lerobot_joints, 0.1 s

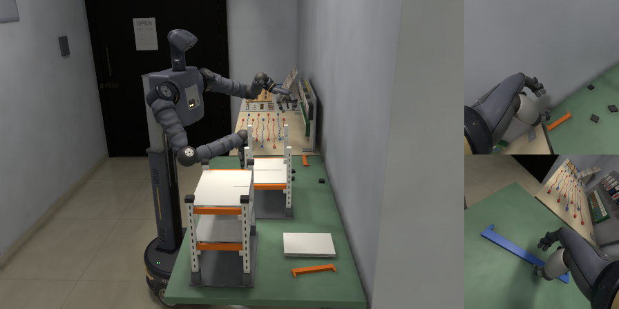R joints 39 23 -61 99 73 -74 -52, 388 15 48, 0 0 -100, -34 94 0, 40, tips 15 20 124, 24 74 125, 7 74 125, -10 40 66, -21 39 60. L joints 51 52 -40 124 35 -84 63, 568 230 315, 31 -12 -94, -94 -19 -29, 40, tips 15 -20 124, 23 -74 125, 6 -74 125, -10 -40 66, -22 -39 60. Torso joints 770. Base. Camera 1240 -1860 903, -41 84 -36, 90 42 -4
{"right_j1.pos": 38.7, "right_j2.pos": 23.2, "right_j3.pos": -61.4, "right_j4.pos": 99.0, "right_j5.pos": 73.1, "right_j6.pos": -74.2, "right_j7.pos": -51.8, "right_grip.pos": 42, "right_thumb_x.pos": 15.2, "right_thumb_y.pos": 19.6, "right_thumb_z.pos": 124.5, "right_index_x.pos": 23.6, "right_index_y.pos": 74.4, "right_index_z.pos": 125.4, "right_middle_x.pos": 6.6, "right_middle_y.pos": 74.5, "right_middle_z.pos": 125.3, "right_ring_x.pos": -9.7, "right_ring_y.pos": 40.3, "right_ring_z.pos": 65.7, "right_little_x.pos": -21.4, "right_little_y.pos": 38.9, "right_little_z.pos": 59.6, "left_j1.pos": 51.2, "left_j2.pos": 52.0, "left_j3.pos": -39.5, "left_j4.pos": 123.7, "left_j5.pos": 34.5, "left_j6.pos": -84.1, "left_j7.pos": 63.2, "left_grip.pos": 41, "left_thumb_x.pos": 15.1, "left_thumb_y.pos": -19.5, "left_thumb_z.pos": 124.4, "left_index_x.pos": 23.5, "left_index_y.pos": -73.9, "left_index_z.pos": 125.2, "left_middle_x.pos": 6.2, "left_middle_y.pos": -74.2, "left_middle_z.pos": 125.1, "left_ring_x.pos": -9.9, "left_ring_y.pos": -40.4, "left_ring_z.pos": 66.1, "left_little_x.pos": -21.6, "left_little_y.pos": -39.4, "left_little_z.pos": 59.9, "t1.pos": 769.7, "forward.pos": 0.0, "left.pos": 0.0, "turn_left.pos": 0.0}

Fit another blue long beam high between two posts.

{"right_j1.pos": 38.5, "right_j2.pos": 23.0, "right_j3.pos": -61.5, "right_j4.pos": 97.6, "right_j5.pos": 73.2, "right_j6.pos": -73.6, "right_j7.pos": -53.1, "right_grip.pos": 41, "right_thumb_x.pos": 15.7, "right_thumb_y.pos": 19.8, "right_thumb_z.pos": 124.5, "right_index_x.pos": 23.6, "right_index_y.pos": 74.4, "right_index_z.pos": 125.4, "right_middle_x.pos": 6.6, "right_middle_y.pos": 74.5, "right_middle_z.pos": 125.3, "right_ring_x.pos": -9.7, "right_ring_y.pos": 40.3, "right_ring_z.pos": 65.7, "right_little_x.pos": -21.2, "right_little_y.pos": 38.9, "right_little_z.pos": 59.7, "left_j1.pos": 51.2, "left_j2.pos": 52.0, "left_j3.pos": -39.5, "left_j4.pos": 123.7, "left_j5.pos": 34.5, "left_j6.pos": -84.1, "left_j7.pos": 63.2, "left_grip.pos": 41, "left_thumb_x.pos": 14.9, "left_thumb_y.pos": -19.4, "left_thumb_z.pos": 124.4, "left_index_x.pos": 23.5, "left_index_y.pos": -73.1, "left_index_z.pos": 125.9, "left_middle_x.pos": 6.2, "left_middle_y.pos": -74.4, "left_middle_z.pos": 125.2, "left_ring_x.pos": -9.9, "left_ring_y.pos": -40.5, "left_ring_z.pos": 66.2, "left_little_x.pos": -21.4, "left_little_y.pos": -39.4, "left_little_z.pos": 60.0, "t1.pos": 769.8, "forward.pos": 0.0, "left.pos": 0.0, "turn_left.pos": 0.0}
